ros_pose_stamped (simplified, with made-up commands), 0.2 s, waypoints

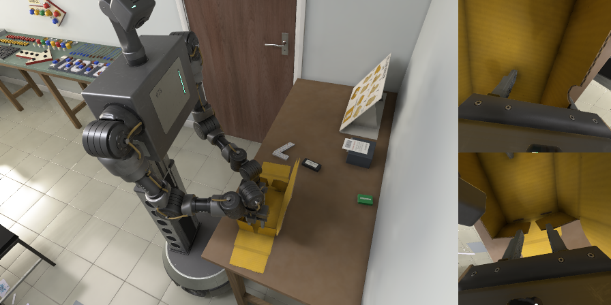R 415 -123 869, 3 0 -100, 100 -4 3, 46. L 366 26 794, 3 -7 -100, -100 1 -3, 70. Base. Camera 619 -680 1944, -29 62 -73, 95 30 -13
right_pose: {position: {x: 0.4154, y: -0.1228, z: 0.8691}, orientation: {x: 0.719, y: 0.694, z: 0.008, w: 0.010}}
right_gripper: {position: 0.0459}
left_pose: {position: {x: 0.3662, y: 0.0261, z: 0.7940}, orientation: {x: 0.701, y: -0.712, z: 0.035, w: 0.012}}
left_gripper: {position: 0.0703}
base: {forward: 0.0000, left: 0.0000, turn_left: 0.000}

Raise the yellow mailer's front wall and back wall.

right_pose: {position: {x: 0.4129, y: -0.1154, z: 0.8500}, orientation: {x: 0.716, y: 0.698, z: 0.000, w: 0.004}}
right_gripper: {position: 0.0424}
left_pose: {position: {x: 0.3611, y: 0.0273, z: 0.7840}, orientation: {x: 0.701, y: -0.712, z: 0.026, w: 0.024}}
left_gripper: {position: 0.0829}
base: {forward: 0.0001, left: 0.0000, turn_left: 0.001}
